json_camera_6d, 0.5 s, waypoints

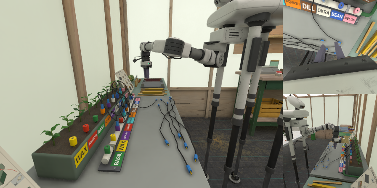R 42 -137 1097, 8 95 29, -37 -24 90, 30. Base. Camera 413, -2 -96 -28
{"arm": {"position": [0.042, -0.137, 1.097], "rotation": [-0.927, 0.175, -0.332, -0.368, -0.245, 0.897], "gripper": 0.030}, "base": [0.000, 0.000, 0.000]}

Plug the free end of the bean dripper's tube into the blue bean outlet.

{"arm": {"position": [0.111, -0.082, 1.185], "rotation": [-0.602, 0.607, -0.519, -0.736, -0.169, 0.656], "gripper": 0.030}, "base": [0.000, 0.000, 0.000]}
